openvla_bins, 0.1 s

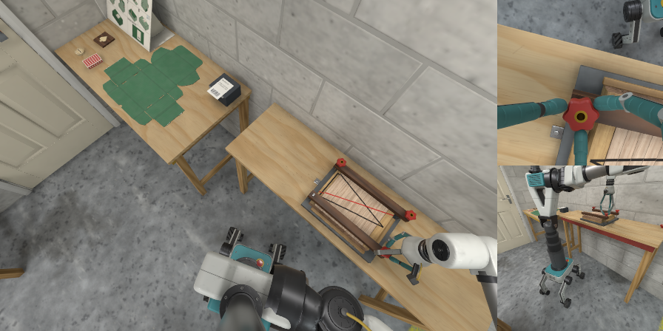R 479 300 803, 1 36 93, -51 -80 31, 34, tips 0 -23 198, 22 11 199, -19 12 199. Base. Head 20 69. Camera 1787, -1 -37 -93

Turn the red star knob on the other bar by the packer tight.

128 128 128 129 122 113 51 128 126 128 129 129 128 128 128 128 128 128 128 128 128
